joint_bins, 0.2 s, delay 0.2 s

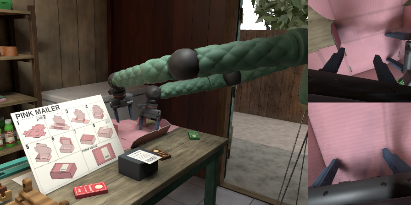R joints 65 -2 -80 53 -110 73 -33, 876 242 16, 1 20 -98, 100 -6 0, 99. L joints 79 41 -95 64 101 -74 -10, 944 365 105, -5 -22 -97, -49 -84 22, 66. Torso joints 770. Base. Camera 24 1490 538, 53 -81 -23, -83 -55 2

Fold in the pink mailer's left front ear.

128 128 128 128 128 128 128 232 131 137 125 141 122 128 106 146 127 128 128 128
